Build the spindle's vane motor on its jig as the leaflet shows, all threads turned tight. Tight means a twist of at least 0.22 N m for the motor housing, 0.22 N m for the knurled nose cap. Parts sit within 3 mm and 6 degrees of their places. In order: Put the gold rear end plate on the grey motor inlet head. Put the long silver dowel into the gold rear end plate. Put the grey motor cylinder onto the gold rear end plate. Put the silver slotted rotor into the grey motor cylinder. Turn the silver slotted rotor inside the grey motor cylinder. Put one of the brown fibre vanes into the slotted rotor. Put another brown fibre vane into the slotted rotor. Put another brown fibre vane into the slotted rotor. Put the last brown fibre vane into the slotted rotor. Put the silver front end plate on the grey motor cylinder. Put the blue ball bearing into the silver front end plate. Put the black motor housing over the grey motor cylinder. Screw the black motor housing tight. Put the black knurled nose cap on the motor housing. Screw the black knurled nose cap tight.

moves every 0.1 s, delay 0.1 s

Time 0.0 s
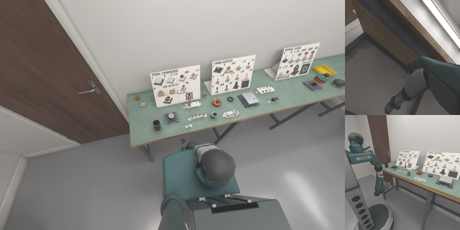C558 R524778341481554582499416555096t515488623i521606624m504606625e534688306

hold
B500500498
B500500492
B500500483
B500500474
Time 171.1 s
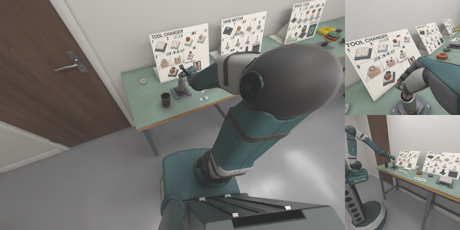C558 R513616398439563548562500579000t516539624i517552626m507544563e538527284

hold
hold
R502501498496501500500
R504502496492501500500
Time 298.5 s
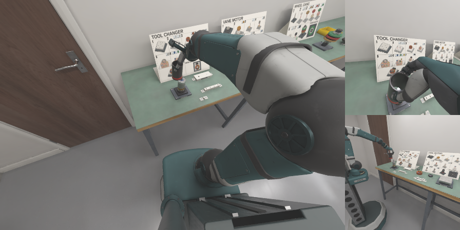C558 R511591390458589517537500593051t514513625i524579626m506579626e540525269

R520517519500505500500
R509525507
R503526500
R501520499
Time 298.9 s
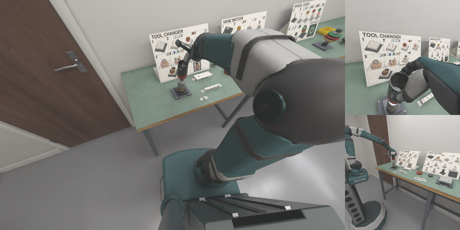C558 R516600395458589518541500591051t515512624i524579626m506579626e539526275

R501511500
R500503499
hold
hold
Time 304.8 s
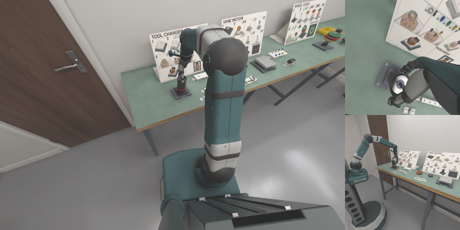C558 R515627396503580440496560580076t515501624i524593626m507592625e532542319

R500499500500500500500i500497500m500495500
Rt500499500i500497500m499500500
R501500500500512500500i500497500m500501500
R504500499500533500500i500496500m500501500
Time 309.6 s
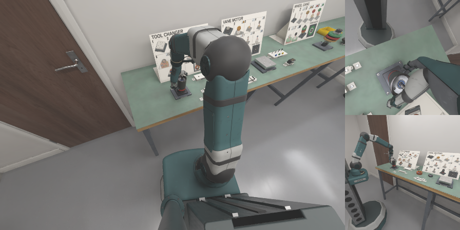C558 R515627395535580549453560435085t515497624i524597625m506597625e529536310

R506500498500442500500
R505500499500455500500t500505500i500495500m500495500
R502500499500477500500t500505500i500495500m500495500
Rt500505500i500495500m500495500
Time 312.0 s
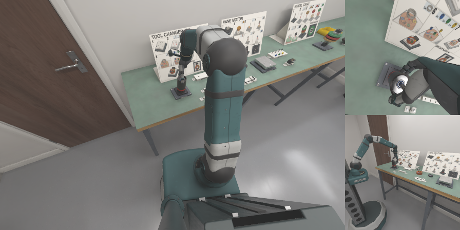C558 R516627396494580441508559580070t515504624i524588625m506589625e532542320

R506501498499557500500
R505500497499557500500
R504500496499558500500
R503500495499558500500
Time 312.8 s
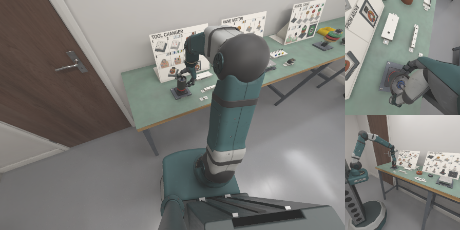C558 R516627395441580512578560485070t514504624i524588625m506590624e535535309

R496500495499558500500t501509500i500496500m500496500
R495500496500558500500t500501500i500500501m500500501
R496501497501545500500t500498500i500502500m500502500
R498501498501523500500t500495500i500504500m500504500
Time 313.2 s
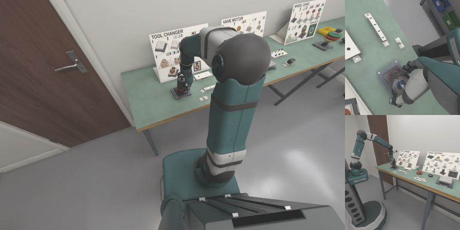C558 R516627395468580551542560432072t514503624i524590625m506591625e533533305

Rt501492500i499508500m500508500
R500500500t501493500
Rt501497500i500503500m500503500
Rt501501500
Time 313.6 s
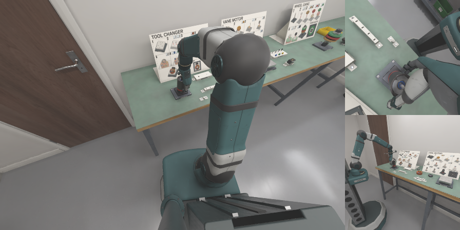C558 R516627394474580555534560428088t514495624i524598625m506598625e533533305

R500500500500496500500i500499500m500499500
R502500502500477500500
R504500504500456500500
R505500505500444500500
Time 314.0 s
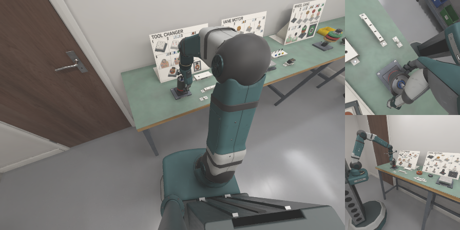C558 R516627395459580544555560442085t515497624i524597625m506597625e534533306

R503500505500442500500
R502500505500442500500
R501500506500443500500
R500500506500442500500
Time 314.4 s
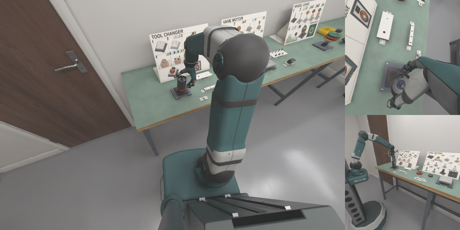C558 R516627395440580498580560501085t515497624i524597625m506597625e535536310

R498500506500442500500
R496500505500442500500
R496500505501443500500
R495500503501443500500
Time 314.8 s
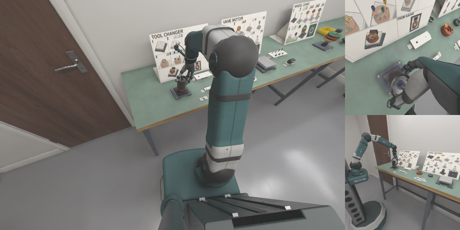C558 R516627396461580454552560560085t515497624i524597625m506597625e534539316

R494500502500443500500
R494500501500443500500
R495500500500442500500
R495499498500442500500
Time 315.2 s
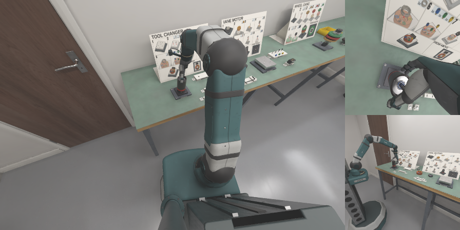C558 R515627396501580440499560580085t515497624i524597625m506597625e532542320

R494499498500442500500
R495500497500443500500
R496501495500443500500
R497500494500443500500
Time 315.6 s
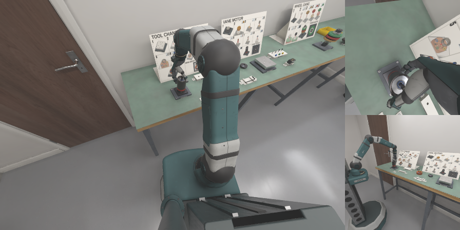C558 R515627395549580465435560546085t515497624i524597625m506597625e529543320

R498499494500442500500
R500499494500443500500
R501500494500443500500
R502500495500442500500
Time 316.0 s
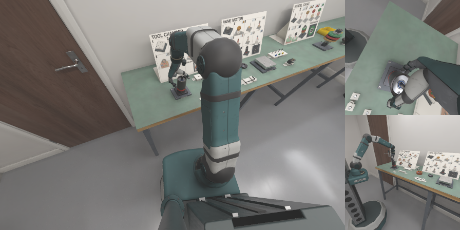C558 R515627395559580513422560483085t515497624i524597625m506597625e528539315

R503500495499442500500
R504500495499443500500
R504500496500443500500t500507500i500495500m500494500
R505500498500442500500
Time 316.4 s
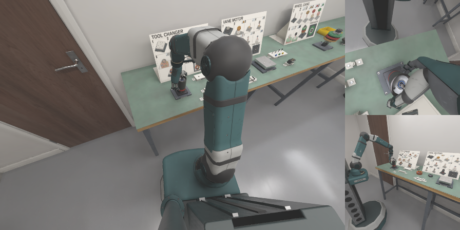C558 R515627394535580549453560435085t515497624i524597625m506597625e529537311

R506500499500446500500t500507500i500495500m500495500
R504499499500466500500t500502500i500495500m500495500
R501500500500487500500t500504500i500499500m500499500
Rt499511500i500497500m500496500
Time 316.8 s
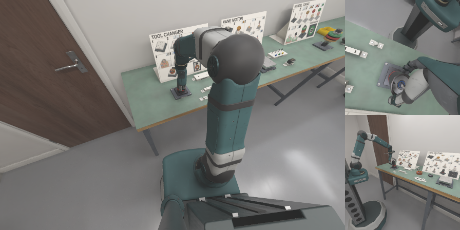C558 R515627394500580560499560420073t516503624i524591625m506591625e531534306

R500500500t500517500i500495501m500494500
R500500500500504500500t500518500i499493501m500492500
R497500500500523500500t500519499i499491500m500491499
R495501501500544500500
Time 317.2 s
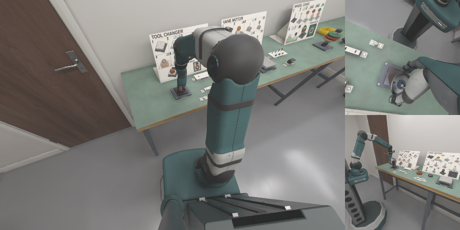C558 R515627395504580560495560420070t515505624i524590626m506591625e531534306

R494501502500555500500
R494501503501558500500
R495501505501558500500
R496501506501558500500
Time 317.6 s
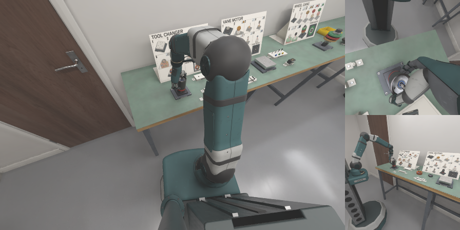C558 R515627395545580539441560446070t515505624i524589625m506590625e528537311

R497501506501558500500
R499501507501558500500
R500501507501558500500
R501501507501558500500
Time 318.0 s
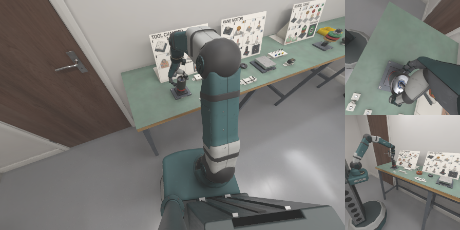C558 R515627395559580487422560516070t515505624i524589625m506590625e528542319

R503501507501558500500
R504501506500558500500
R505501505500558500500
R506501504500557500500
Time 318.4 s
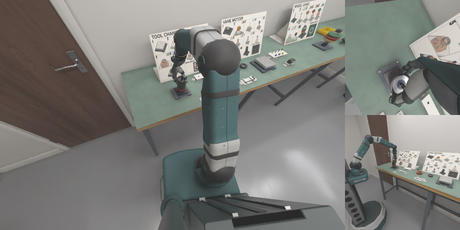C558 R515627396530580448460560569070t515505624i524589625m506590625e530543321

R506501503500557500500
R506501502500558500500t502519500m500492500
R507500500499558500500
R506501499499558500500
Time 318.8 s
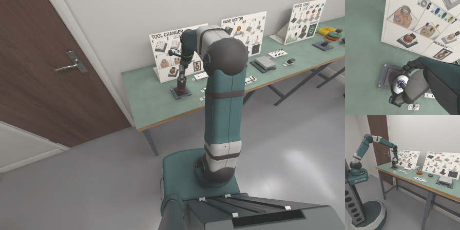C558 R515627396488580442516560579070t515505624i524589625m506590625e532542320

R506501498499558500500
R505501496500558500500
R504501495500558500500
R503501495499557500500
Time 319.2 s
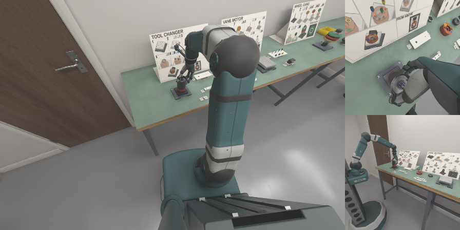C558 R516627396445580476573560534070t515505624i524589625m506590625e535537313

R501501494499557500500
R500501494499558500500
R499501494499558500500
R498501495499558500500t502514500i499495501m500493500
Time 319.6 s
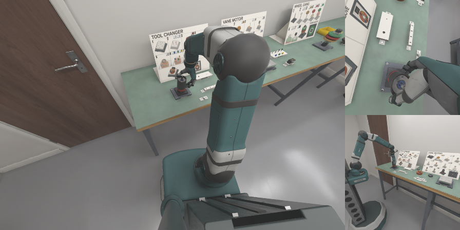C558 R516627395442580518576560477070t515505625i524589625m506590625e535535308

R496501495500558500500t501505500i500498500m500498500
R496501496500554500500t500499500i500501500m500501500
R497501498500534500500t500497500i500503500m500503500
R499501499500513500500t500495500i500505500m500505500
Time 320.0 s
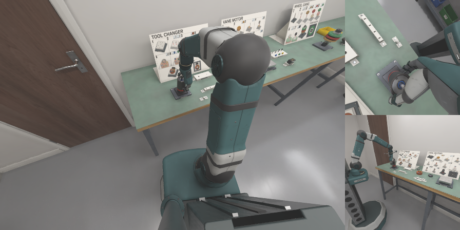C558 R516627394473580554536560428074t515502624i524591625m506592625e533533305

Rt500493500i500507500m500507500
R500500500t500495500m500504500
R500500501500496500500i500502500
R502500502500477500500
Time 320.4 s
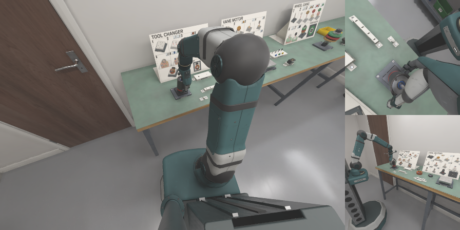C558 R516627395473580554536560428087t515496624i524598625m506597625e533533305

R504500503500456500500t500501500
R505500504500445500500
R503500505500442500500
R502500506500442500500
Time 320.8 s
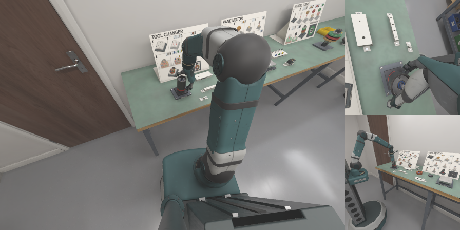C558 R516628395444580523574560469085t515497624i524598625m506597625e534534307

R501500506501442500500
R500500506501443500500
R498499506500443500500
R497500505500443500500
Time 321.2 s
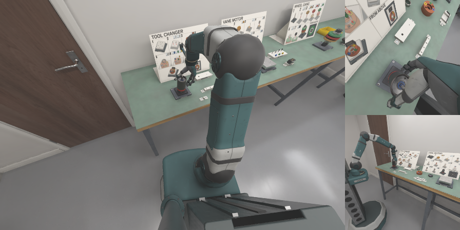C558 R516627396446580474572560534085t515497624i524598625m506597625e535537313

R496500505500442500500
R495500503500442500500
R494500502500442500500
R494500501501443500500
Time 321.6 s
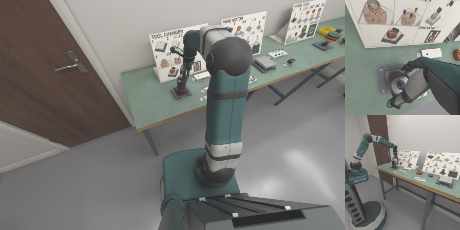C558 R515628396483580442523560576085t515497624i524598625m506597625e533541319

R494500500500443500500
R494500499500443500500
R494500498500442500500
R495500496500442500500
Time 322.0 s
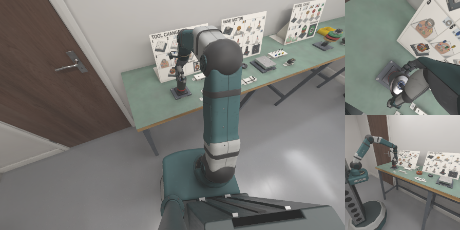C558 R515627396531580448459560569085t515497624i524598625m506597625e530543321

R496500495500442500500
R498500495500443500500
R498499494500443500500
R500499494500443500500
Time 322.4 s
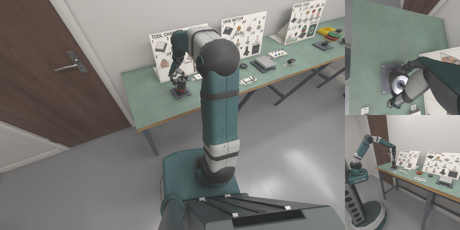C558 R515627395559580488422560516085t515497624i524598625m506597625e528541318

R501500494500443500500
R502500494500442500500
R503500494499442500500
R504500496499443500500
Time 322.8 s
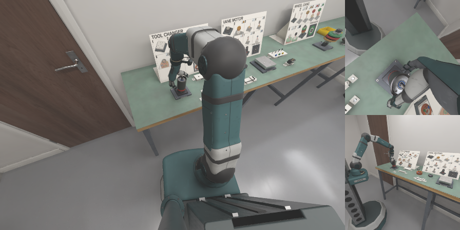C558 R515627395552580531431560460085t515497624i524598625m506597625e528538314

R505500497500443500500t500505500i499495500m501495500
R505500497500443500500
R505499498500446500500t500505500i500495500m500495500
R504500500500466500500t500504500i500495500m500495500
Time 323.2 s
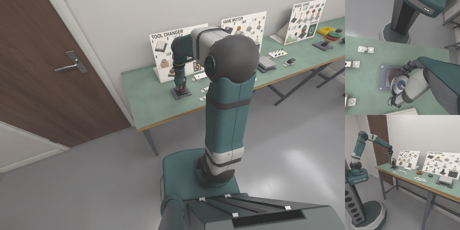C558 R515627394513580559483560422077t515501624i524593625m507593625e530535308

R501500500500487500500t500501500i500495500m500495500
Rt500501500i500499500m500499500
R500500500500500500500t500511501i500496501m500496500
Rt501522499i499491500m500491499
R500500500500504500500t501529498i499487500m500487499
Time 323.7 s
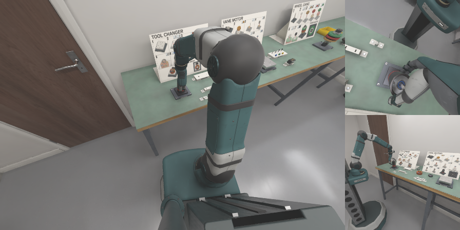C558 R515627394500580560500560420072t515504625i524590626m506590625e531534306

R497501501500524500500t501527498i499487500
R495501501500545500500t502527497i499486500m500486498
R494501502500556500500
R494501504501559500500
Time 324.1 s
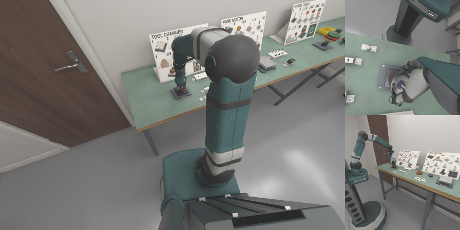C558 R515627394519580556475560424069t514505625i524589625m507590625e530535308

R495501505501560500500i498487500
R496501506502560500500
R498501506502559500500
R499501507501559500500
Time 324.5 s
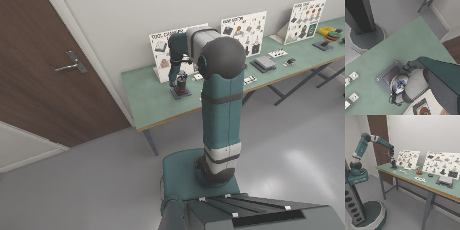C558 R515627395558580517424560477069t515505624i524589625m507590625e527540316

R500501507501559500500
R502501507501559500500
R503501506500559500500
R504501505500559500500
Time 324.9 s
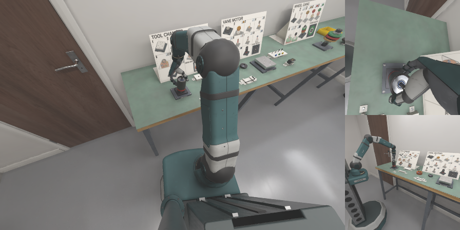C558 R515627396551580468432560542069t515505624i524589625m507590625e529543321

R505501505500559500500
R506501503500559500500
R506501502499559500500
R506501501499559500500
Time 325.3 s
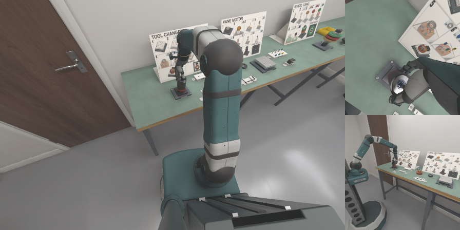C558 R515627396516580443479559578069t515505624i524589626m506590625e531543321

R506501500499559500500
R506501498499559500500
R506501497499559500500t504528498m500487499
R505501496499558500500
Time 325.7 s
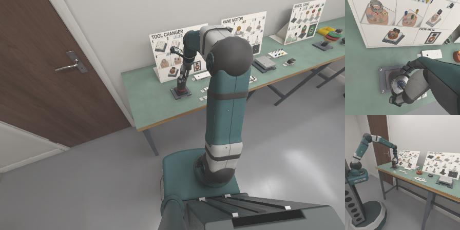C558 R516628396467580451544559567069t514505624i524588626m506590625e534540317

R503501496499552500500
R502501496498545500500
R501501496498538500500
R500501497499533500500
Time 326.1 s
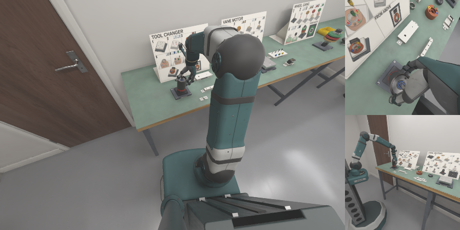C558 R516627395441580487578560519069t515505625i524588626m506590625e535536311

R500501497500530500500
R500501497500529500500
R499501497499529500500
R499501497499529500500
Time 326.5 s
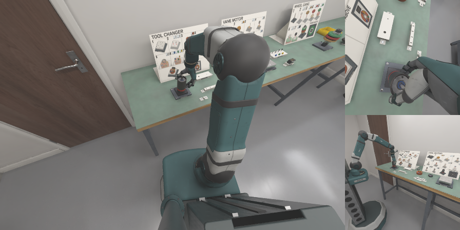C558 R516627395441580514578560483069t515505625i524588626m506590625e535534308

R498501497500529500500
R498501497500529500500t506528498
R498501497500530500500
R497501497500530500500t509528498m498486499
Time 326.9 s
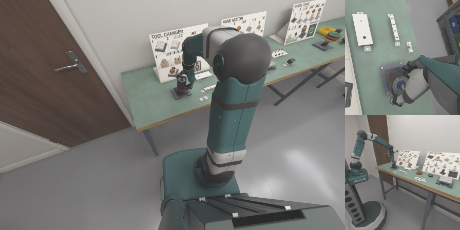C558 R516628395452580536564560452069t511505624i525588626m508590625e534534306

R497501497501530500500
R497501499501528500500t513528498i497488500
R498502499501519500500
Rt515528497i496488499
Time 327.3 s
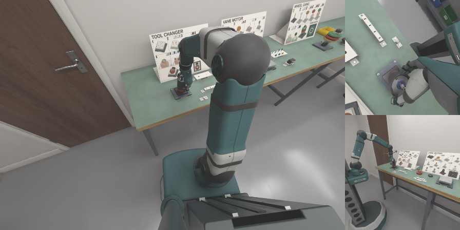C558 R516627394472580553538560429067t509506624i525588626m507589625e533533305

hold
Rt516528497
hold
Rt518528497i496488500
Rt513521499i497491500m499491499
Rt505507500i499497500m500497500
Rt499499500i500501500m500501500
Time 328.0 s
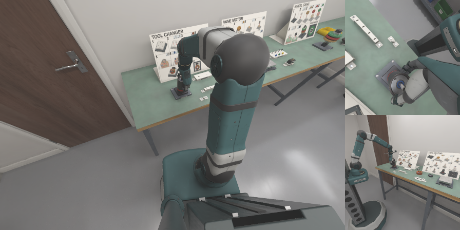C558 R516627394473580553536560428068t510505624i524588625m506588625e533533305

Rt500497500i500503500m500504500
Rt500496500i500505500m500506500
Rt504493500i500509500m500509500
R500500500500500500500t505494500m500505500
